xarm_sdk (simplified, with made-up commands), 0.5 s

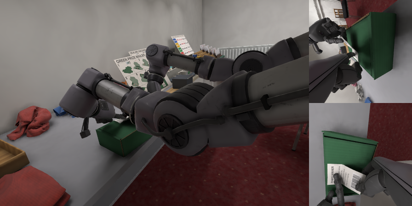R 680 22 887, 29 89 -35, -45 -20 -87, 0, tips 15 41 124, 21 52 125, 5 49 125, -12 43 56, -28 40 50. L 797 110 873, 84 -8 -54, 21 96 18, 0, tips 31 -82 89, 30 -144 96, 5 -40 64, -11 -38 59, -27 -36 54. Base. Camera 219 413 1150, 63 -69 -36, -76 -64 -11
right.set_servo_cartesian([680.2, 21.6, 886.6, -111.9, 19.9, -25.8])
right.set_gripper_position(0)
right.move_thumb(15.2, 40.7, 124.0)
right.move_index(20.8, 51.7, 125.0)
right.move_middle(5.0, 49.2, 125.0)
right.move_ring(-11.7, 42.6, 55.7)
right.move_little(-27.8, 40.2, 50.5)
left.set_servo_cartesian([796.8, 110.2, 872.8, 161.3, 55.3, 151.8])
left.set_gripper_position(0)
left.move_thumb(31.0, -82.4, 89.4)
left.move_index(30.4, -144.2, 95.8)
left.move_middle(5.0, -40.3, 63.8)
left.move_ring(-11.2, -37.5, 58.8)
left.move_little(-26.8, -35.9, 54.1)
base.move(0.0, 0.0, 0.0)

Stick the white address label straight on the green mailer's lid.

right.set_servo_cartesian([679.4, 20.7, 885.7, -112.0, 19.9, -25.8])
right.move_thumb(15.1, 38.6, 124.0)
right.move_index(20.8, 51.6, 126.0)
right.move_middle(5.0, 48.2, 125.0)
right.move_ring(-11.6, 42.6, 55.6)
right.move_little(-27.4, 39.5, 51.1)
left.set_servo_cartesian([794.1, 109.8, 863.1, 160.1, 54.9, 150.9])
left.move_thumb(30.9, -81.9, 88.7)
left.move_index(29.4, -139.8, 101.2)
left.move_middle(5.0, -40.6, 64.2)
left.move_ring(-10.8, -37.1, 59.0)
left.move_little(-26.8, -35.9, 54.0)
base.move(0.0, -0.2, 0.0)
